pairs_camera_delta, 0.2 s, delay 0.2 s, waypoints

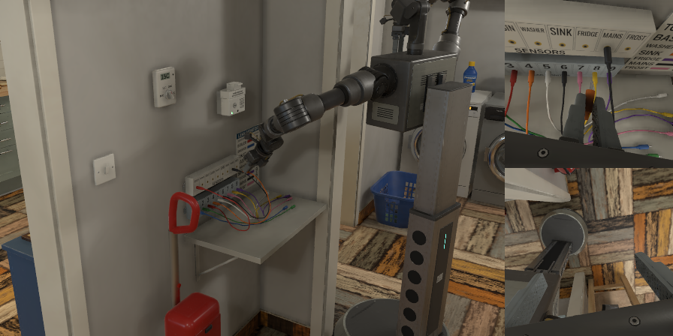R 660 -528 2388, 0 94 34, 45 -30 84, 110. L -21 5 2178, -46 57 68, 69 -24 68, 10. Base. Camera 966, 0 -94 -34

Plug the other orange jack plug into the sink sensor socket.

R: position x=+0 y=-1 z=+1 rotation rx=-0.2 ry=+0.6 rz=+0.6 | L: position x=-64 y=+19 z=+7 rotation rx=-0.3 ry=-11.5 rz=-3.9 grip=-10 | base forward=+0 left=+0 turn_left=+0.0
